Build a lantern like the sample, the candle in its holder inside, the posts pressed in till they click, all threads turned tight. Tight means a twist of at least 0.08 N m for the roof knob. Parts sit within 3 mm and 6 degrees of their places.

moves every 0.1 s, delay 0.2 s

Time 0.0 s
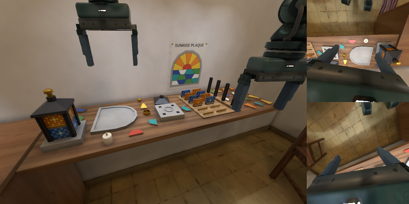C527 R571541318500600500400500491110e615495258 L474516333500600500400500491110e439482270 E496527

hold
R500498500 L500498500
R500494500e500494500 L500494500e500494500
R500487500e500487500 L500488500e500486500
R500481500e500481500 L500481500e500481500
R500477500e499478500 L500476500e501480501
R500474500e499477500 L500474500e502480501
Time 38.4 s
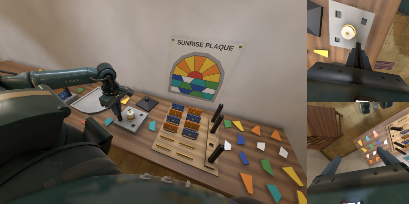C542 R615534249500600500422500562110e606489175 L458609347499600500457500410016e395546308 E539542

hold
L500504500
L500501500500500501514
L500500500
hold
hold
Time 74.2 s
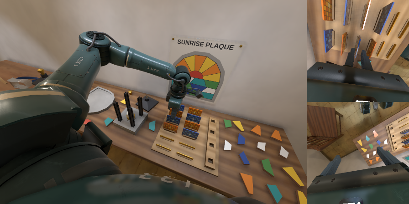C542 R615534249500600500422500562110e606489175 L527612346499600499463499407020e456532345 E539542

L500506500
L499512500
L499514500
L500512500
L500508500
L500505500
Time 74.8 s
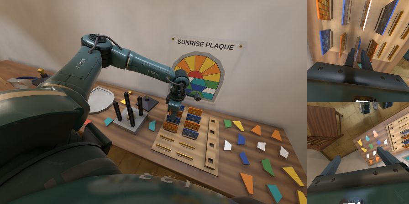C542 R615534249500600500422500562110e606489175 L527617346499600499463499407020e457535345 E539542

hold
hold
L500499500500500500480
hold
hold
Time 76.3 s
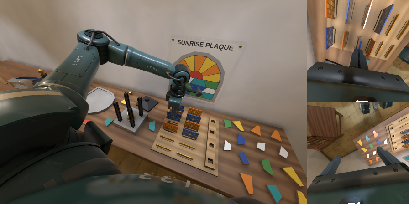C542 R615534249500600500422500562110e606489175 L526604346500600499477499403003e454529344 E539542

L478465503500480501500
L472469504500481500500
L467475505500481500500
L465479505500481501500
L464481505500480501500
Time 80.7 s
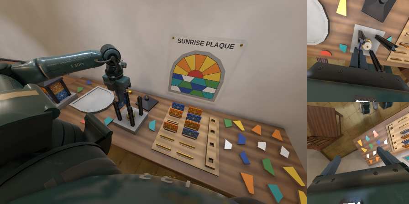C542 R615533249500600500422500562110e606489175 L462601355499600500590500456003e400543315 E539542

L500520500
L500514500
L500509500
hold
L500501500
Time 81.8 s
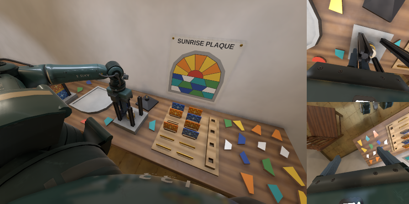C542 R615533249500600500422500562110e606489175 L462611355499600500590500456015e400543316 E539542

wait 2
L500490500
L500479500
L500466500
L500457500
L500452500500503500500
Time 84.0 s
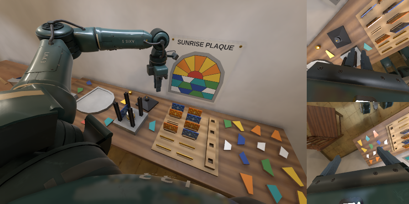C542 R615534249500600500422500562110e606489175 L513586365499600500520500402020e440525341 E539542

L540511507500519499500e540499506
L538515507500518499500
L533522506500518499500
L527530505501519499500
L518536504501519499500
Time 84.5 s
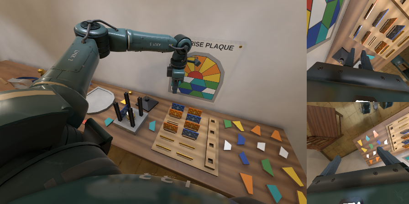C542 R615534249500600500422500562110e606489175 L532595369500600499485499401020e461527345 E539542

L511537503501518500500
L505532502500512500500
L502523500500507500500
L500514500
L500507500
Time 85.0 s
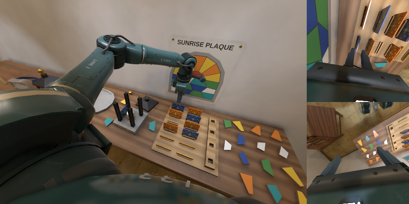C542 R615534249500600500422500562110e606489175 L537611369499600499463499407020e469536345 E539542

hold
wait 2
L499500500
hold
L500500500
hold
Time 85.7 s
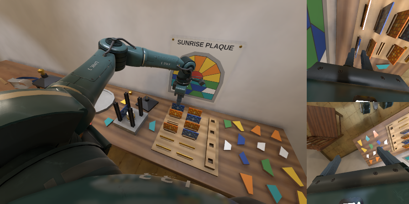C542 R615534249500600500422500562110e606489175 L536612370500600500463499407020e469537345 E539542

hold
L500506500
L500512500
L499515500
L500513500
L500508500
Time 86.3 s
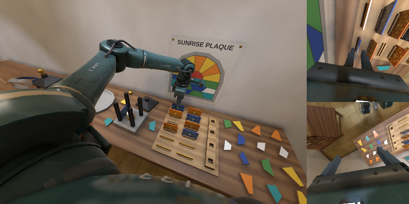C542 R615534249500600500422500562110e606489175 L536617370499600499463499407020e469539345 E539542

L500504500
hold
hold
L500500499500500500480
hold
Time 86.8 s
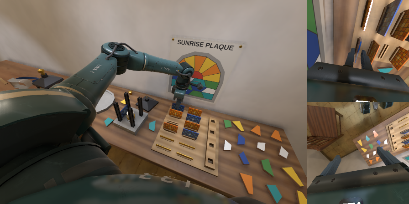C542 R615534249500600500422500562110e606489175 L536619370499600500463499407020e470540345 E539542

hold
hold
hold
hold
L500491500
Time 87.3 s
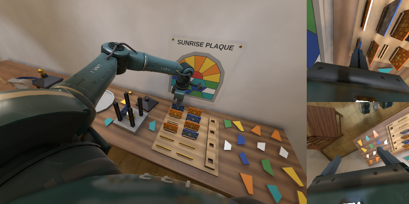C542 R615534249500600500422500562110e606489175 L536619369500600500463500407003e470540345 E539542

L500480500
L498467498500501500500
L495459496
L487456491500501500500e480476499
L479458485e472476498
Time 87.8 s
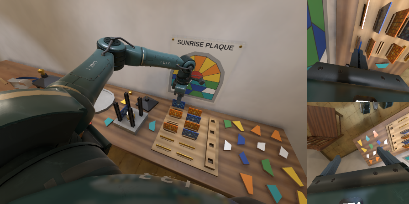C542 R615534249500600500422500562110e606489175 L535604368500600500462500408003e466534345 E539542

L471467478499501500500
L465476473
L460483470
L459486470500501501500
L458488470
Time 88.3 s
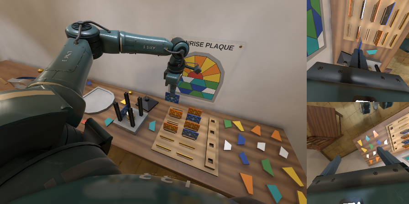C542 R615534249500600500422500562110e606489175 L518589355500600500461500408003e446526343 E539542

L458488472499501500500
L456487474499501500500
L455485478499501501500
L453484483499501501500
L452482489
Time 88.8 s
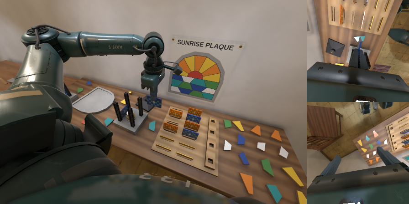C542 R615534249500600500422500562110e606489175 L497582342500600500459500409003e423529334 E539542

L452481497500501501500
L453481503500501501500
L456489506499501501500
L463499507499501501500
L477508506
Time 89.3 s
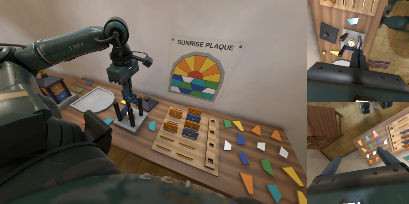C542 R615534249500600500422500562110e606489175 L471573341500600499457499410003e404538320 E539542

L491514502
L499513500
L500509500
L500504501
L500502500
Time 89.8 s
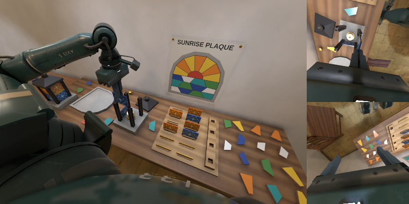C542 R615534249500600500422500562110e606489175 L467579342499600499457499410003e400542315 E539542

L500501500
hold
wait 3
L500504501
L501507502e500504498
L501508501e499505499
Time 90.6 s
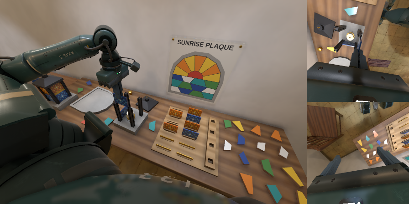C542 R615534249500600500422500562110e606489175 L467580342499600499457499410003e400542315 E539542

L500507500
L500505500
hold
hold
hold
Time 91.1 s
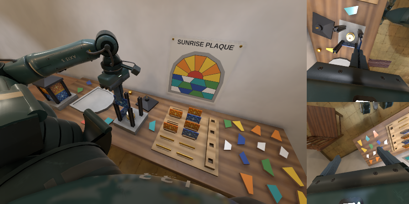C542 R615534249500600500422500562110e606489175 L467583342499600499457499410003e399543315 E539542

L500507500
L500516500
L500525500
L500529500
L500531500
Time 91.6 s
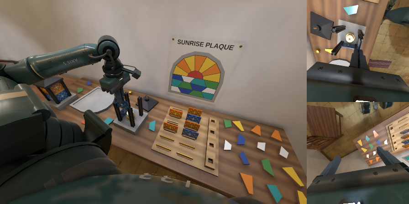C542 R615534249500600500422500562110e606489175 L467589342499600499457499410003e399544314 E539542

L500531500
L500531500
L500530500
L500525500
L500520500
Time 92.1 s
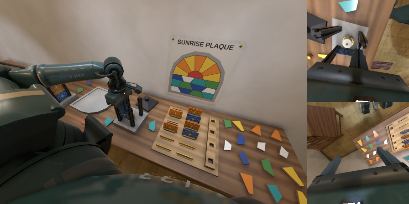C542 R615534249500600500422500562110e606489175 L467605342499600499457499410003e399544313 E539542

L500514500500500499500
L500509500
L500504500
hold
hold
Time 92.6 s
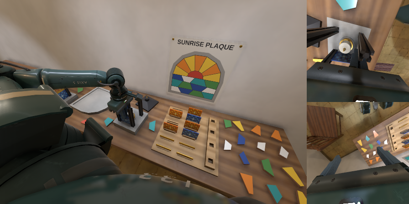C542 R615534249500600500422500562110e606489175 L467612342500600499457499410003e399543314 E539542

L500500500
hold
hold
hold
L500500500500500500512
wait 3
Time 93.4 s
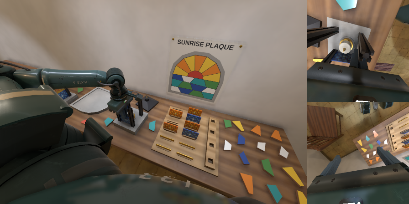C542 R615534249500600500422500562110e606489175 L467612342500600499457499410011e399543314 E539542

hold
hold
L500491500
L500481500
L500466500
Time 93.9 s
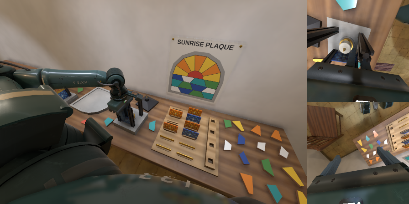C542 R615534249500600500422500562110e606489175 L467611342500600499457499410015e399543313 E539542

L500455500
L504450499
L510453497500500500505
L527473494500499501500
L544495491
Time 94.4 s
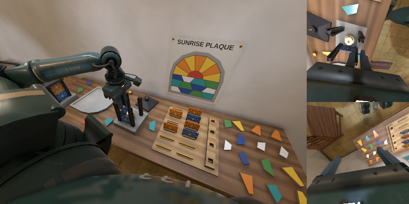C542 R615534249500600500422500562110e606489175 L469588342500600500457500410016e399542314 E539542

L553509489
L553513488500499500500e543478535
L553513488500498499500
L553512489500498499500
L553514488
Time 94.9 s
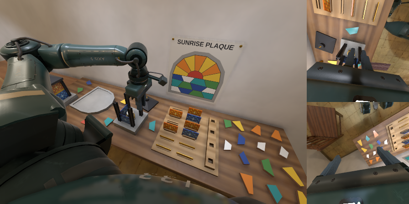C542 R615534249500600500422500562110e606489175 L498591336499600500459500409020e420531333 E539542

L553514488500499499500
L554513488500499499500e559493516
L553513488500498499500e559495511
L553513488
L552514489500499500500
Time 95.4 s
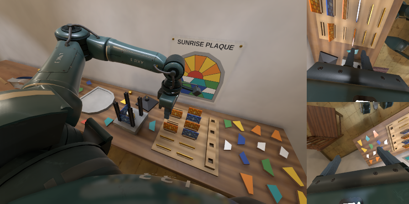C542 R615534249500600500422500562110e606489175 L525598330499600499461499408020e451527344 E539542

L547519490500499500500
L539524492500499499500
L523525496
L508522499
L501515500
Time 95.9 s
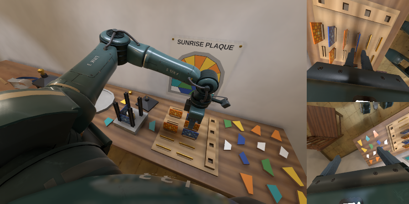C542 R615534249500600500422500562110e606489175 L544609326499600499462499407020e474532344 E539542

L500508500
hold
hold
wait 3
L499506500
L499512500500499500500
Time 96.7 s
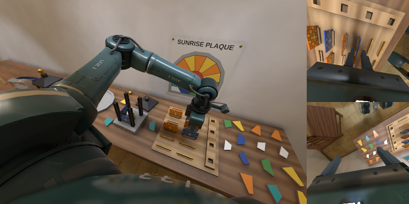C542 R615534249500600500422500562110e606489175 L545612326500600499462499407020e475534344 E539542

L499514500
L500511500
L500508500
hold
hold
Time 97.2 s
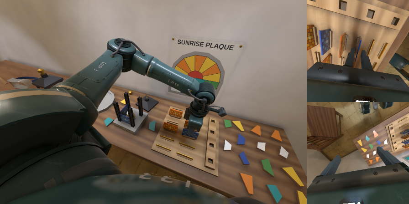C542 R615534249500600500422500562110e606489175 L544618326500600499463499407020e476537344 E539542

L501500500500500500480
hold
hold
hold
hold
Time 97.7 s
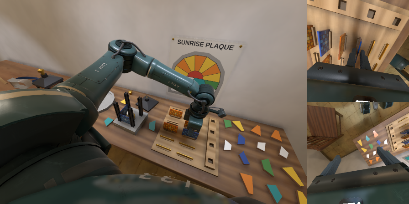C542 R615534249500600500422500562110e606489175 L544618326500600499463499407004e476538344 E539542

hold
L499491500e498491500
L499480500
L500467500500501500500
L499457501
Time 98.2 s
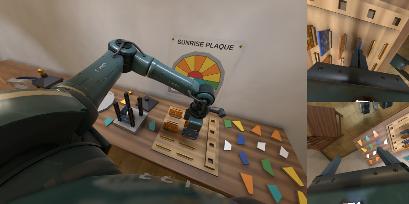C542 R615534249500600500422500562110e606489175 L544614326500600499463499407003e475534344 E539542

L493451503
L486451506500501500500
L476457512
L467465517500501501500
L459475521500501501500e455492498
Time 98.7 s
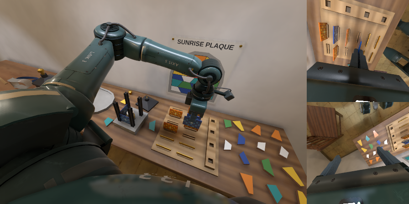C542 R615534249500600500422500562110e606489175 L538590329500600500461500408003e465524344 E539542

L455483523e452497496
L454487524500501500500e451501493
L454488523
L454487523500501501500
L454487524500502501500
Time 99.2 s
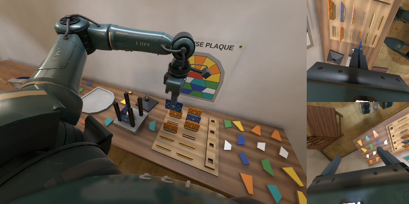C542 R615534249500600500422500562110e606489175 L518581339500600500460500408003e440523341 E539542

L454487524
L454488524
L454487524500501501500
L454489524
L458496522500501500500
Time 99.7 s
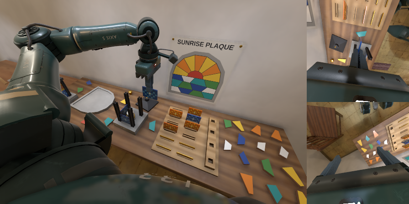C542 R615534249500600500422500562110e606489175 L493574351500600500458500409003e419530332 E539542

L465505518
L479513511
L492516505
L499513501
L501508500
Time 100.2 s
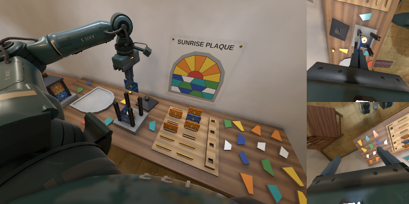C542 R615534249500600500422500562110e606489175 L475576360500600499457499410003e410535326 E539542

L501505500
hold
hold
hold
hold
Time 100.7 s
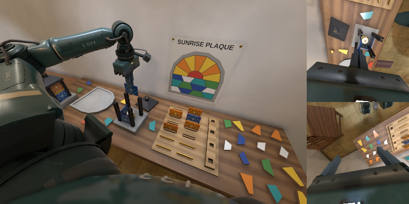C542 R615534249500600500422500562110e606489175 L475579360500600500457499410003e410535326 E539542

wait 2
L500504500
L501507500
L501509500
L501507500
L500504500
hold
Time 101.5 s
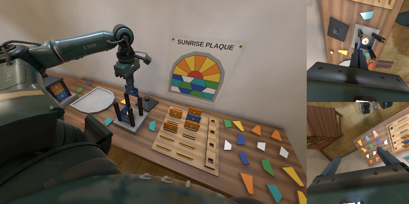C542 R615534249500600500422500562110e606489175 L476582360500600500457499410003e410536326 E539542

hold
L500508500
L500517500
L500525500
L500529500
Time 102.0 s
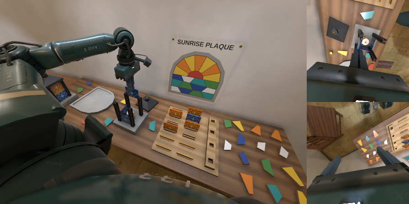C542 R615534249500600500422500562110e606489175 L476586360500600500457499410003e409537326 E539542

L500531500
L500530500
L500531500
L500530500e502501501
L499526500e503500501
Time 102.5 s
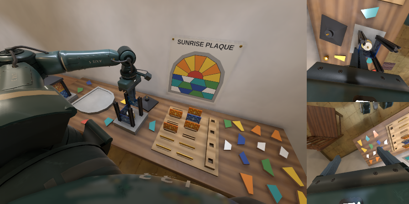C542 R615534249500600500422500562110e606489175 L476604360500600499457499410003e410539326 E539542

L500520500e503500501
L500514500e502501501
L500508500e502501501
L500504500e501500500
hold
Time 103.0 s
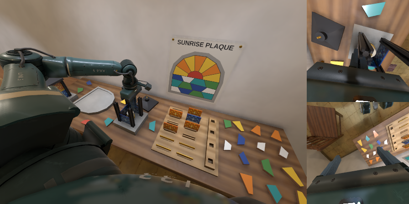C542 R615534249500600500422500562110e606489175 L475612360500600500457499410003e411539327 E539542

hold
L500501500500500500512
hold
hold
hold
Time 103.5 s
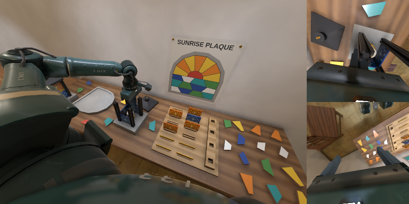C542 R615534249500600500422500562110e606489175 L475613360499600500457500410012e411539327 E539542

hold
hold
L500490500
L500479500
L500465500
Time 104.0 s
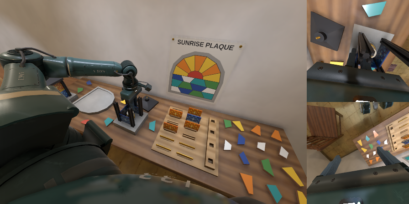C542 R615534249500600500422500562110e606489175 L475611360500600500457500410015e411539327 E539542

L500455499
L503450499
L510453498499500500505
L528473496
L544495493500499501500e533483523
